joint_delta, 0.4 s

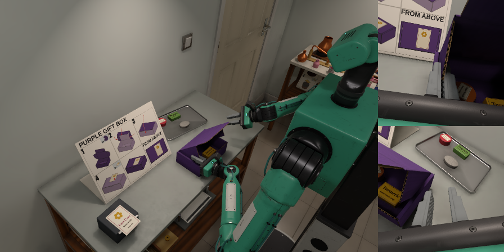R joints 24 55 -63 133 -6 -59 38, 493 -170 171, 80 27 -53, 51 -77 39, 24. L joints 3 28 -56 113 -60 -59 82, 501 103 100, 98 -2 -18, -2 -100 0, 2. Torso joints 750. Base. Camera 16 889 1082, 43 -63 -65, -78 -62 9

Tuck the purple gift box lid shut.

R687476456469763423295519 L500502501503520500492498 B500500500
